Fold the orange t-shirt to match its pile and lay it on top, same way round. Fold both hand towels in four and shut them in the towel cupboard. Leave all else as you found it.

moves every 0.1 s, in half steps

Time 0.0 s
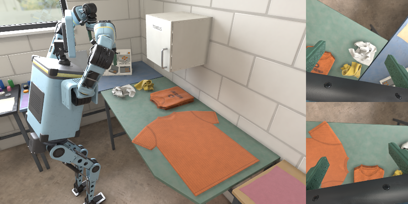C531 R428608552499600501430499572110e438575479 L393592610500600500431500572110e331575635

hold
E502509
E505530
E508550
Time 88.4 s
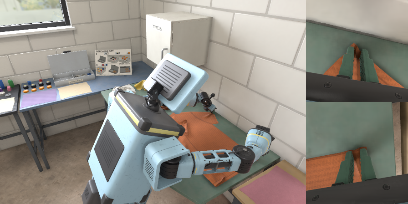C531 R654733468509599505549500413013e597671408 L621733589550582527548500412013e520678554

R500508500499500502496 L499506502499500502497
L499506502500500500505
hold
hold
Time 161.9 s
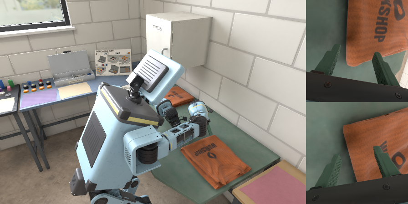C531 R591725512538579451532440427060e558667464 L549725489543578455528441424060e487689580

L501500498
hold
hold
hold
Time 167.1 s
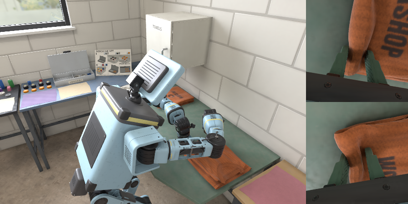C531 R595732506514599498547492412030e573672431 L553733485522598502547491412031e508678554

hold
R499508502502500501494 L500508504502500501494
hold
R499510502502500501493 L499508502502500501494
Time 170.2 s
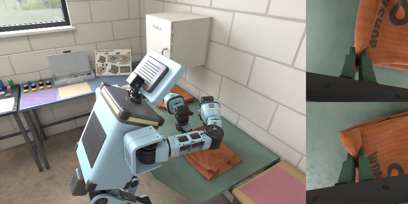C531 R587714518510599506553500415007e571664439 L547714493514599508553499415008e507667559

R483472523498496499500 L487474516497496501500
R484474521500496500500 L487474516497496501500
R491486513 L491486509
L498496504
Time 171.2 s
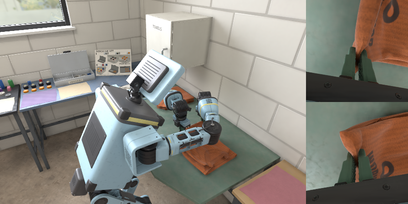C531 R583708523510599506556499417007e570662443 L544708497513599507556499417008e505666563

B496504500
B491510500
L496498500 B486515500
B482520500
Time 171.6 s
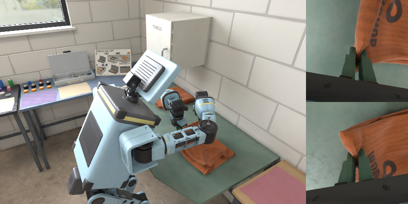C531 R577708525510599506556499417007e565662445 L538708499513599507556499417008e501666564

R497498501 B478525500
B475528500
B473531500
B470534500
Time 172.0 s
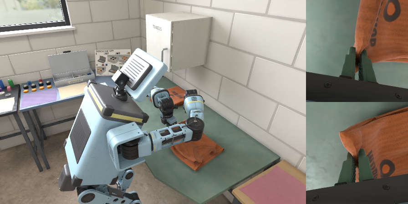C531 R561708531510599506556499417007e550662450 L522708504513599507556499417008e486666569

B468536500
B468536500
B469535500
B470534499
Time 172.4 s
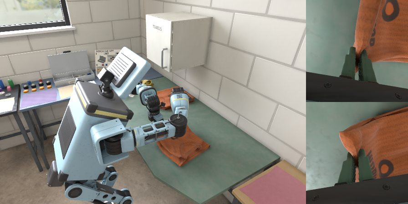C531 R541708538510599506556499417007e530662458 L502708512513599507556498417008e466666577

B472532499
B474529500
B477525500
B481521500
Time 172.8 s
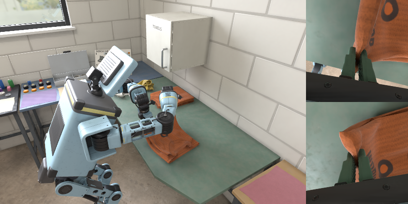C531 R525708544510599506556499417007e513662463 L486708517513599507555498417008e449666583

B485517500
B490512500
B495506500
B499502500
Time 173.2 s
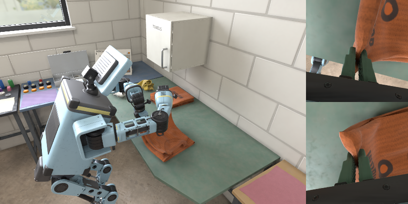C531 R520708546510599506556499417007e507662466 L480708519513599507555498417008e442666585

B500504500
B500509500
B500515500
B500520500
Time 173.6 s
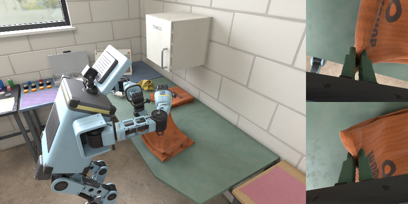C531 R518708550510599506556499417007e505662469 L479708523513599507555499417008e441666588

B500523500
B500527500
B500530500
B499533500
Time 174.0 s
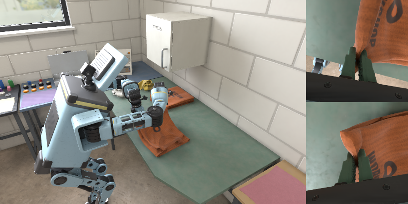C531 R512708560510599506556499417007e499662479 L473708534513599507555499417008e435666598

B499535500
B500536500
B501536500
B500536500
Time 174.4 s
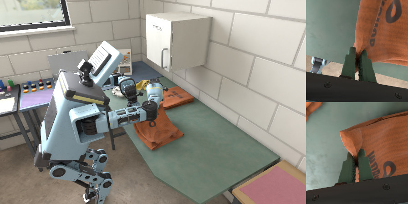C531 R505708575510599506556499417007e492662493 L465708548513599507555499417008e428666612

B500535500
B500534500
B500532500
B500530500
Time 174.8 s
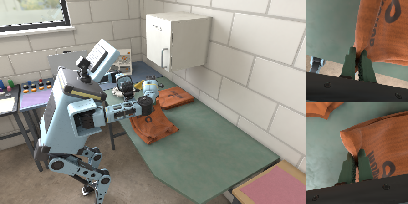C531 R498708586510599506556499417007e485662506 L459708560513599507555498417008e420666626

B500526500
B500522500
B500518500
B500514500
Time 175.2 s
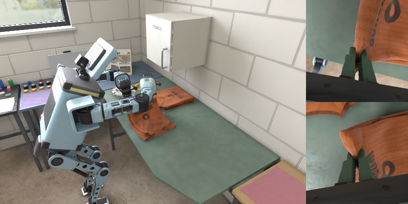C531 R493708596510599506556499417007e480662515 L453708569513599507555498417008e416666635

B500509500
hold
hold
hold
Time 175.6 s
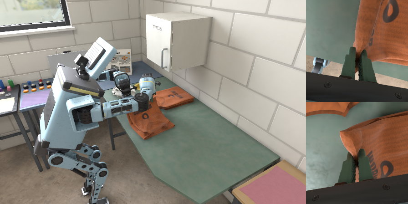C531 R492708597510599506556499417007e479662517 L453708570513599507555499417008e415666637

hold
hold
hold
hold
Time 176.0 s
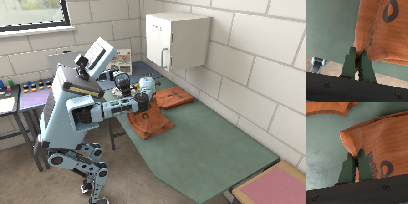C531 R492708597510599506556499417007e479662517 L453708570513599507555499417008e415666636

R500496504502508501500 L494496519502508501500e490482518
R499494511503518499500 L488494539502518501500e479468539
R496492516503520499500 L484492546503520499500e474474543
R497494514503520499500 L482494545504520500500
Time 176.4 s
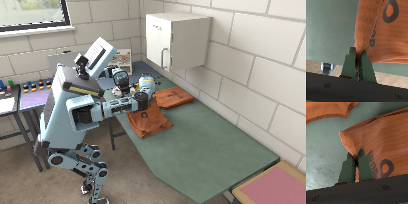C531 R492707600510599506545501411007e478661519 L450707578514599507545500411008e411661643

R500492513503522499500 L484492546504520502500
R500494513502520501500 L485492544504520502500
R500492513503520499500 L485492544504522502500
R498492512503520499500 L484492546504520502500
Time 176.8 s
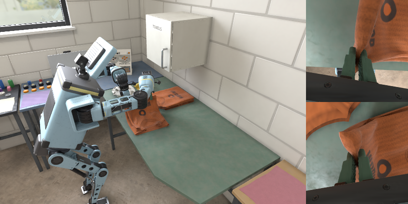C531 R492705602512599506530502405007e477660522 L447705588514599508530503405008e405660651

R498492512504520500500 L486492547504520500500
R498492512504522500500 L487492545504520500500
R501494510503522499500 L494494540504520502500
R503496506503520499500 L502496538504522502500
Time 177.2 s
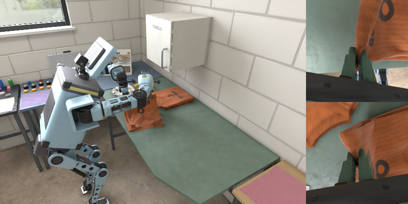C531 R491704605513599507514505401007e475659524 L445704598515599508515506401008e398659658

R505496503504520500500 L507498538504520500500
R507496504504520500500 L507496538504520500500
R507496504504520500500 L507496538504520500500
R504496505504520500500 L508496536504520500500
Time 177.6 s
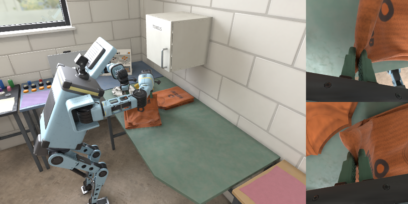C531 R493703606514599508499508400007e475659525 L447703606516598509500509400008e393659663

R505496503505520498500 L508496536504520502500
R505496503505520498500 L507496538504520502500
R505496503504520500500 L507496538504520500500
R504496505503520499500 L505496537504520500500
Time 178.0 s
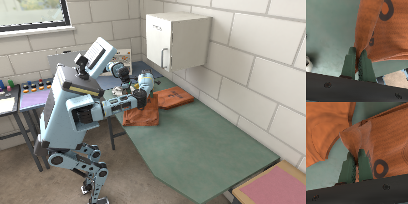C531 R494702606516598509484512402007e475659525 L448702614517598510484512402008e389659666

R504496505503520499500 L505496537504520500500
R505496503504520500500 L508496536504520500500
R504498500505520498500 L514496533504520500500
R505500498505520498500 L519498528504520500500
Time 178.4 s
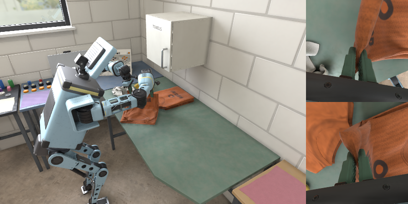C531 R495702607518598510471515405007e475659525 L450702621518598510471515405008e385659669

R505500496506520501500 L520500527506520501500
R505500496506520501500 L520500527507520499500
R504500497505520498500 L521500525505520498500
R505500498505520498500 L522500526505520498500
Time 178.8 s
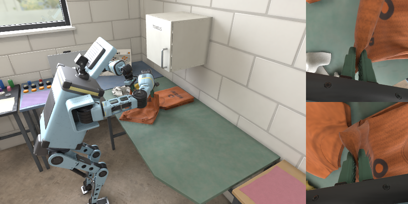C531 R496702606520597511456519412007e476659524 L455702627520597511456519412008e385659669

R506500497506520501500 L521500528507520499500
R505500496506520501500 L521500525507520499500
R504500497505520498500 L521500525504520500500
R504500497505520498500 L521500525504520500500
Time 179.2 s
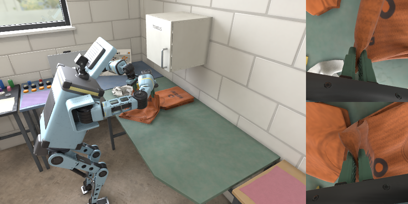C531 R497702605522597512443523421007e476660523 L460702633522597512443523421008e384659669

R506500497504520500500 L520500527507520499500
R506500497506520501500 L522500526507520499500
R505502496507522499500 L528500524507522499500
R503504495508522498500 L531504519508522498500
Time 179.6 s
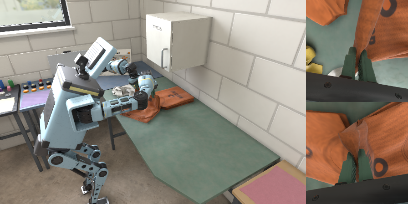C531 R498702605524596513431527432007e477661521 L465702639524596514431527433008e385659669

R505504496510522499500 L532506517508522498500
R505506496509522500500 L533506518510522499500
R503506495507522499500 L533506518510522499500
R503506495508522498500 L533504518509522500500
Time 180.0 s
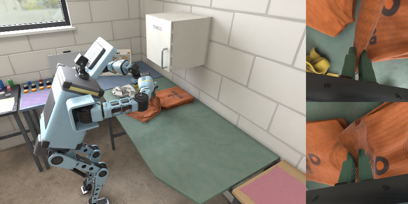C531 R499703604528595515421531447007e478662519 L473703642527595516421532447008e388659667

R505504496510520499500 L533504518509520500500
R505504496509520500500 L532504517508520498500
R502502496504512500500 L519504510
L504502505503504499500
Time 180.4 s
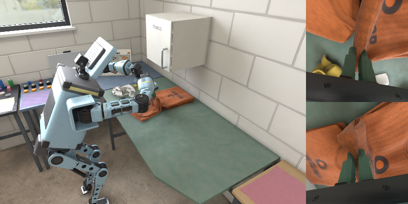C531 R500704603530594517416534457007e479664517 L478704645530594517416534457007e390659665

R500500500 L500500500
hold
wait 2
R500500500500502500500
R501500498
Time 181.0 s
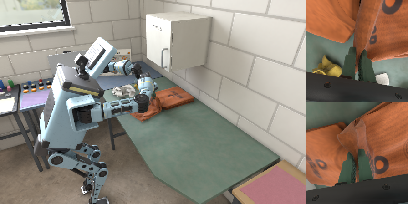C531 R500704603530594516416534458007e478664517 L478704645530594517416534458007e390659665

hold
hold
hold
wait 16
R502504508504504497500 L511506513503506499500
